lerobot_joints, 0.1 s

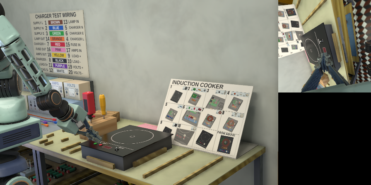R joints 131 37 46 146 69 21 -69, 236 -266 118, 71 1 -71, -71 0 -71, 0. Torso joints 379. Base. Camera -723 -1419 613, 71 67 -21, 67 -74 -7
{"j1.pos": 131.2, "j2.pos": 36.9, "j3.pos": 45.6, "j4.pos": 146.4, "j5.pos": 68.9, "j6.pos": 21.0, "j7.pos": -69.5, "grip.pos": 0, "t1.pos": 378.7, "forward.pos": 0.0, "left.pos": 0.0, "turn_left.pos": 0.0}

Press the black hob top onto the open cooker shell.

{"j1.pos": 120.4, "j2.pos": 30.5, "j3.pos": 46.8, "j4.pos": 144.7, "j5.pos": 69.7, "j6.pos": 16.7, "j7.pos": -57.3, "grip.pos": 0, "t1.pos": 377.8, "forward.pos": 0.0, "left.pos": 0.0, "turn_left.pos": 0.0}
